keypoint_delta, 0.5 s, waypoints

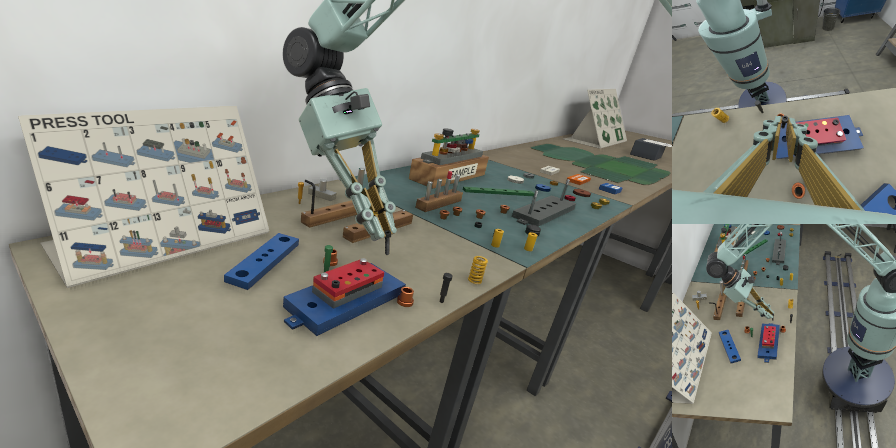R 112 317 697, 44 76 -48, -85 18 -49, 11. Base. Camera 1292, 4 42 91, 99 -10 0

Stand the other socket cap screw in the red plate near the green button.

R483516480487507496510496500 B500500500
